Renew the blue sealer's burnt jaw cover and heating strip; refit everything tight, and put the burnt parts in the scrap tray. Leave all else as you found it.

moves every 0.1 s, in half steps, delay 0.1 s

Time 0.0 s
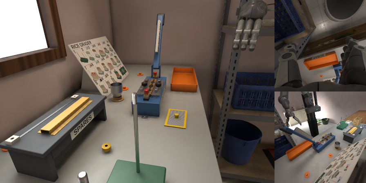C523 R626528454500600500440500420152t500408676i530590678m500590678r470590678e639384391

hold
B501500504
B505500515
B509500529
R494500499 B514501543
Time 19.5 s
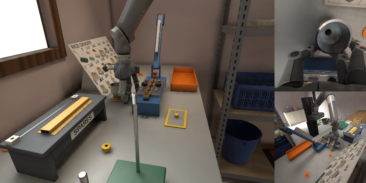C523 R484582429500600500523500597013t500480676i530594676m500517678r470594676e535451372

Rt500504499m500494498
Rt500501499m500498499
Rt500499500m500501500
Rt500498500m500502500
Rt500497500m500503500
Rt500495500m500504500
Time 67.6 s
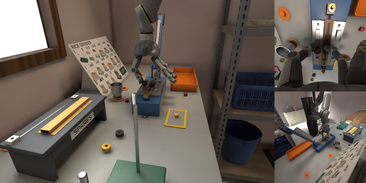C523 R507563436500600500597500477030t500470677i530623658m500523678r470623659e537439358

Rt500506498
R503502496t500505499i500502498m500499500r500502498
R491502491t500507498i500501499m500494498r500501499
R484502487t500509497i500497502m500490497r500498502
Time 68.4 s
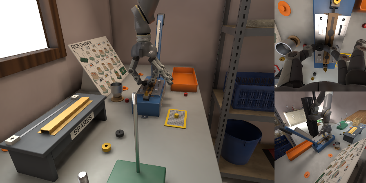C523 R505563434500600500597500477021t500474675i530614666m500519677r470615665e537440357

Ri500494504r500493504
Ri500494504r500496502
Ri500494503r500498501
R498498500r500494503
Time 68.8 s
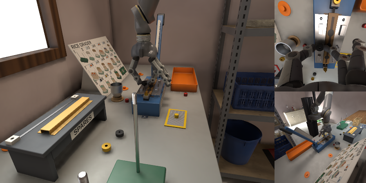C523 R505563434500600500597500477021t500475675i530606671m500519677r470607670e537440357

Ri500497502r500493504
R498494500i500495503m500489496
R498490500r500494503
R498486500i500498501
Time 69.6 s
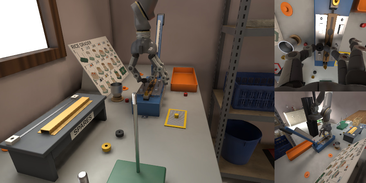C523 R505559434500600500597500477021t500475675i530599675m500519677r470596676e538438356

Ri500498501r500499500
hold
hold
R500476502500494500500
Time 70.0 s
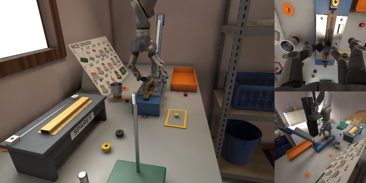C523 R505558434500600500597500477021t500475675i530597676m500519677r470594676e538438356

R500452502500488500500
R499440504500478500500
R497438510500470500500
R491436517498466500500
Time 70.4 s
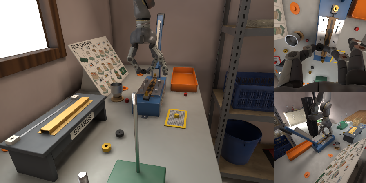C523 R504546435500600500600500493021t500475675i530597676m500519677r470594676e543432356

R491438521498464498500
R487444530500464500500
R482454540500464500500
R478466551500466500500
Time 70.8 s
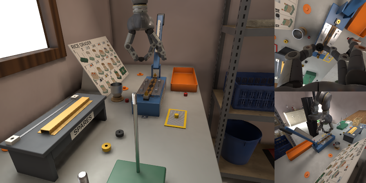C523 R501534442500600500598500521021t500475675i530597676m500519677r470595676e547429361

R473480557500466500500
R473496557500464500500
R473512557500464500500
R476530551500466502500
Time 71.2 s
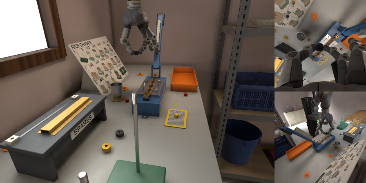C523 R495532454501600500588499547021t500475675i530597676m500519677r470595676e545437373

R481544544500466502500
R485552534500464502500
R488558526502464502500
R491564519502464502500
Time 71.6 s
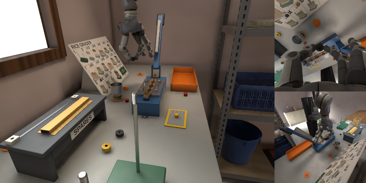C523 R492543463501600500572500570021t500475675i530597676m500519677r470595676e543447383

R492566513500466502500
R494566511500466500500
R497566510502464500500
R497566506502464502500
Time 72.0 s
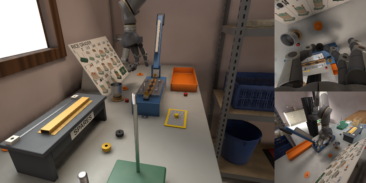C523 R491558465501600500550500587021t500475675i530597676m500519677r470595676e542455389

R497564504500466502500
R499564506500470500500
R499566504502472500500
R500560500502482502500
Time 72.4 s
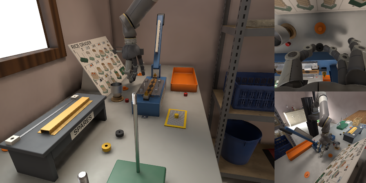C523 R490573466501600500527500596021t500475675i530597676m500519677r470595676e541462393

R500552500500492502500
R500536500500496500500
R500522500
R500508498
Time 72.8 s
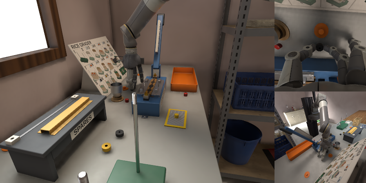C523 R490581467500600500522500597021t500475675i530597676m500519677r470595676e541467395

hold
hold
hold
Rt500503499m500494498
Rt500499500m500499500
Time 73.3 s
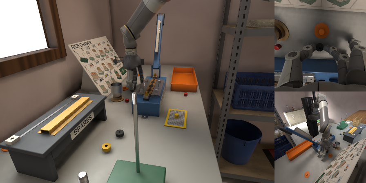C523 R490582466500600500523500597021t500475675i530597676m500519677r470595676e541467395

Rt500498500m500501500
Rt500497500m500503500
Rt500497500m500504500
Rt500492500i500508496m500510500r500509496
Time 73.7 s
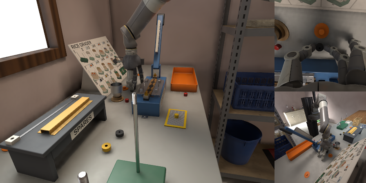C523 R490582466500600500523500597027t500472676i530597676m500522677r470595676e541467395

Rt500484500i500516490m500518500r500519490
Rt500477500i500516490m500524500r500520489
Rt500473500i500516489m500527500r500517488
Rt500471500i500513490m500528500r500512491
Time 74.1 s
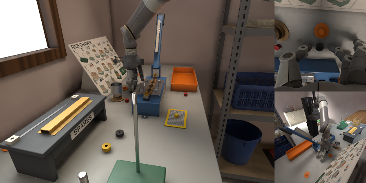C523 R490582466500600500523500597071t500451676i530613666m500546678r470615665e541467395

Rt500470500i500510492m500528500r500509493
Rt500472500i500507495m500528500
Rt500473500m500524501r500502498
Rt500481499m500518500
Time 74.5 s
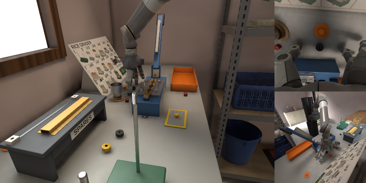C523 R490582466500600500523500597141t500417677i530624657m500582679r470624658e541467395

Rt500490499r500501499
hold
hold
R500498500
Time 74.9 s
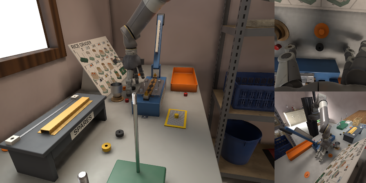C523 R490582466500600500523500597152t500408676i530624657m500591678r470624657e541467395

R500494500
R500490500
R500482500
R500468498
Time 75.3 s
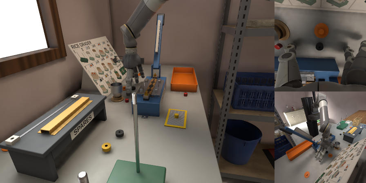C523 R490580467500600500523500597152t500407676i530624657m500591678r470624657e541466394

R500446498500500502500
R501422496501500504500
R503406492501500506500
R504398486501500508500
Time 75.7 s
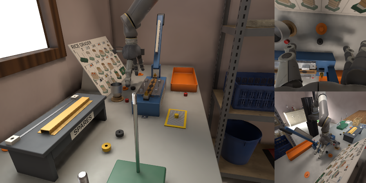C523 R490564466497600501523500597152t500407676i530624657m500591678r470624657e544454391

R507398479502500510500
R509402467502500510500
R512414449500500510500
R517436430500500510500
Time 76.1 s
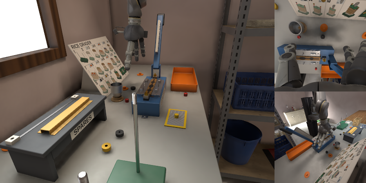C523 R492542458488599503523500597152t500407676i530624657m500591678r470624657e552434382

R523458412503500509500
R528476405503500509500
R537494417500500510500
R547510444500500510500
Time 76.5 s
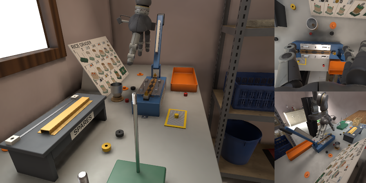C523 R498536439480598505523499597152t500407676i530624657m500591678r470624657e563418368

R562518467500500510500
R579516473500500510500
R584524478500500510500
R571544482503500509500
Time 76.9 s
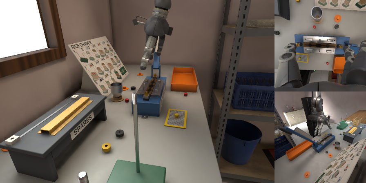C523 R512540433473596507523500597152t500407676i530624657m500591678r470624657e573411366

R550564489501500508500
R527578494501500506500
R512572498
R504552499
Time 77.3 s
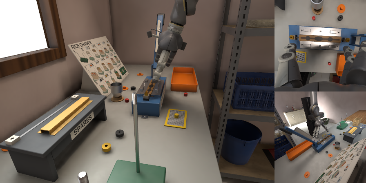C523 R522556431467594508523500597152t500407676i530624657m500591678r470624657e577413374

R500530498
R500512498500502502500
hold
R500498500
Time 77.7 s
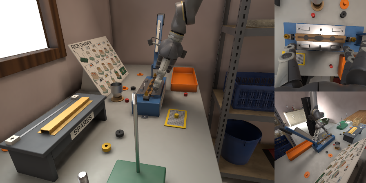C523 R522560431467594508523500597152t500407676i530624657m500591678r470624657e577414378

hold
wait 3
R500512502
R502522502
R502522502
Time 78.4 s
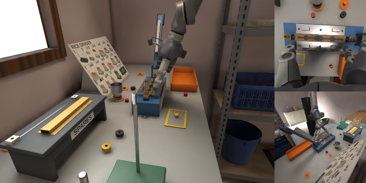C523 R522562431467594508524500597152t500407676i530624657m500591678r470624657e576415380

R500514502500498500500
R500506500
R500502500
hold
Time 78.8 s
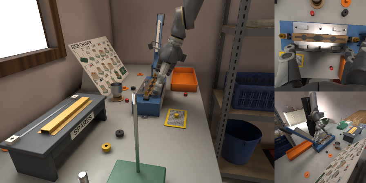C523 R522564431467594508523500597152t500407676i530624657m500591678r470624657e576417381

hold
Rt500504500m500496500
Rt500512500m500488500
Rt500512500
Rt500510499m500490499
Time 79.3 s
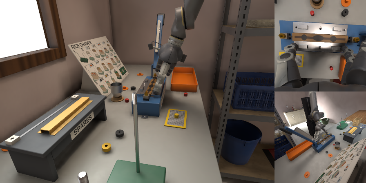C523 R522564431467594508523500597141t500416676i530624657m500581679r470624657e576417381

Rt500499501i500499501m500499501r500499501
Rt500504503i500494505m500490504r500494505
Rt500511505i500493506m500480506r500493506
Rt500513504i500492506r500492506
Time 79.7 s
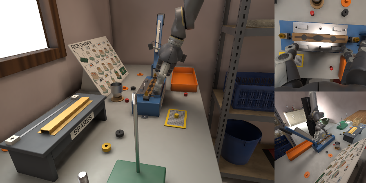C523 R522564431467594508523500597139t500416677i530620661m500578680r470620661e576416381

Rt500515503i500492506m500479503r500492506
Ri500492506r500492506
Ri500492505r500492505
Ri500492505r500492505
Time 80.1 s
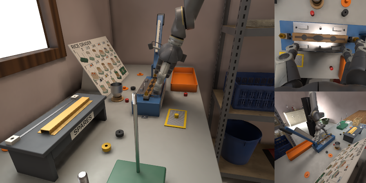C523 R522564431467594508523500597138t500417677i530611668m500579680r470611668e576416381

Ri500492505r500492505
R500500500i500492505r500492505
R500496500i500492505r500492505
R500488500
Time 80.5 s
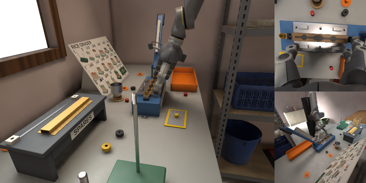C523 R522564431467594508523500597138t500417677i530601674m500579680r470601674e576416381

R500480500
R500474500
R500464500i500500499r500500499
R499456496
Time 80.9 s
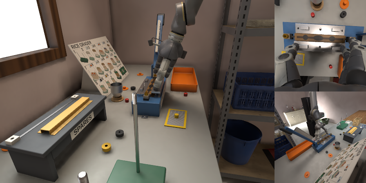C523 R522558431467594508523500597138t500417677i530598676m500578680r470598676e577414377

R494456473500494500500
R486464447500484500500i500497501r500497501
R481474426500474500500
R478484416500468500500
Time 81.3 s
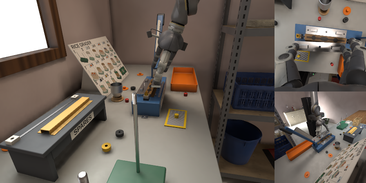C523 R519550420466594504511500599138t500417677i530596676m500578680r470596676e581409369

R479492412498466500500
R477494412498464500500
R477496412500464500500
R477498412500464500500
